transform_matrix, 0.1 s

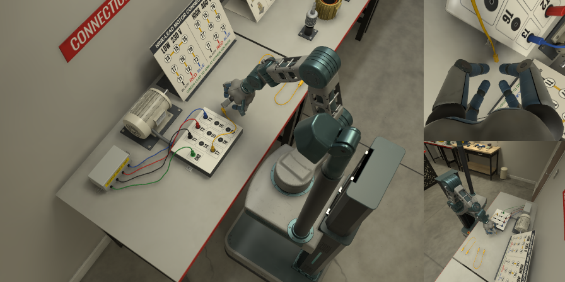R 433 -171 75, 43 4 -90, 87 -29 40, 36, tips 0 -27 158, 27 0 157, 0 28 158, -27 0 157. Base. Camera -76 613 1539, 29 -36 -89, -83 -55 -5
matrix: 0.246 0.867 0.433 0.433 0.956 -0.290 0.038 -0.171 0.158 0.404 -0.901 0.075; gripper: 0.036; thumb: 0.000 -0.027 0.158; index: 0.027 0.000 0.157; middle: 0.000 0.028 0.158; ring: -0.027 0.000 0.157
base: 0.000 0.000 0.000

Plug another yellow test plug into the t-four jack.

matrix: 0.271 0.850 0.452 0.435 0.945 -0.324 0.044 -0.175 0.184 0.415 -0.891 0.070; gripper: 0.035; thumb: 0.000 -0.027 0.157; middle: 0.000 0.027 0.158
